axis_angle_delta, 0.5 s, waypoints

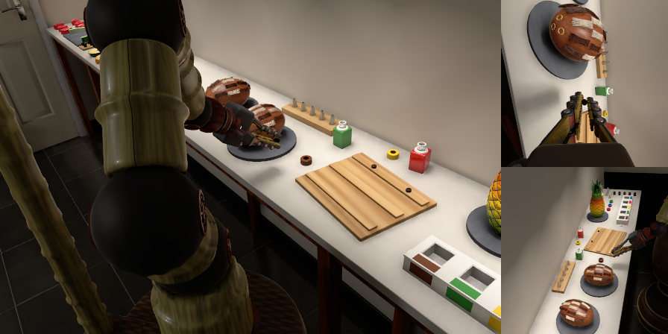R 545 27 958, 68 -40 -62, 47 -41 78, 11. Base. Camera -356 -279 1510, 77 32 -55, 32 -94 -11

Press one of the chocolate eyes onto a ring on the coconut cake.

position: 2.1 10.7 -0.5; rotation: -0.60 -0.49 0.63 19.7; gripper: 0.8
base: 0.0 0.0 0.0
